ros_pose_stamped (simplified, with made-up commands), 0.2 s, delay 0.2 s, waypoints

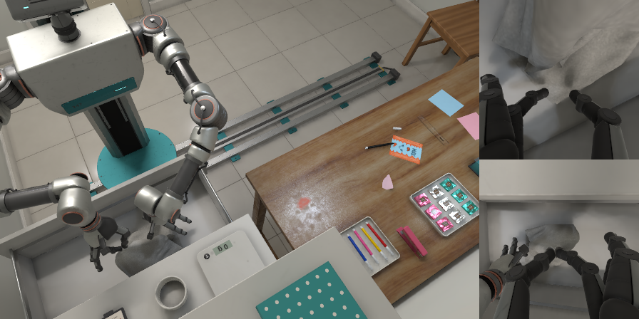R 634 -149 813, 30 11 -95, 11 -99 -8, 0, tips 0 -15 144, 23 77 145, 0 2 146, -23 87 141. L 553 -11 636, -3 -3 -100, -64 -76 4, 33, tips 0 26 145, 23 -96 135, 0 -24 147, -23 -103 129. Base. Camera 1050 36 1857, -42 25 -87, 50 87 1
right_pose: {position: {x: 0.6339, y: -0.1488, z: 0.8135}, orientation: {x: -0.986, y: -0.049, z: -0.154, w: 0.049}}
right_gripper: {position: 0.0000}
right_thumb: {thumb_x: 0.0000, thumb_y: -0.0147, thumb_z: 0.1444}
right_index: {index_x: 0.0230, index_y: 0.0775, index_z: 0.1451}
right_middle: {middle_x: 0.0000, middle_y: 0.0018, middle_z: 0.1456}
right_ring: {ring_x: -0.0230, ring_y: 0.0872, ring_z: 0.1412}
left_pose: {position: {x: 0.5530, y: -0.0108, z: 0.6360}, orientation: {x: 0.939, y: -0.343, z: -0.008, w: 0.018}}
left_gripper: {position: 0.0327}
left_thumb: {thumb_x: 0.0000, thumb_y: 0.0260, thumb_z: 0.1447}
left_index: {index_x: 0.0230, index_y: -0.0964, index_z: 0.1345}
left_middle: {middle_x: 0.0000, middle_y: -0.0244, middle_z: 0.1465}
left_ring: {ring_x: -0.0230, ring_y: -0.1029, ring_z: 0.1289}
base: {forward: 0.0000, left: 0.0000, turn_left: 0.000}

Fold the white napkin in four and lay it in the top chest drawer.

right_pose: {position: {x: 0.6340, y: -0.1488, z: 0.8135}, orientation: {x: -0.986, y: -0.049, z: -0.151, w: 0.047}}
right_thumb: {thumb_x: 0.0000, thumb_y: 0.0213, thumb_z: 0.1210}
right_index: {index_x: 0.0230, index_y: 0.0776, index_z: 0.1450}
right_middle: {middle_x: 0.0000, middle_y: -0.0432, middle_z: 0.1029}
right_ring: {ring_x: -0.0230, ring_y: 0.0890, ring_z: 0.1405}
left_pose: {position: {x: 0.5548, y: -0.0112, z: 0.6190}, orientation: {x: 0.939, y: -0.343, z: -0.007, w: 0.017}}
left_gripper: {position: 0.0335}
left_thumb: {thumb_x: 0.0000, thumb_y: 0.0268, thumb_z: 0.1447}
left_index: {index_x: 0.0230, index_y: -0.1005, index_z: 0.1307}
left_middle: {middle_x: 0.0000, middle_y: -0.0245, middle_z: 0.1465}
left_ring: {ring_x: -0.0230, ring_y: -0.1028, ring_z: 0.1290}
base: {forward: 0.0000, left: 0.0003, turn_left: 0.000}
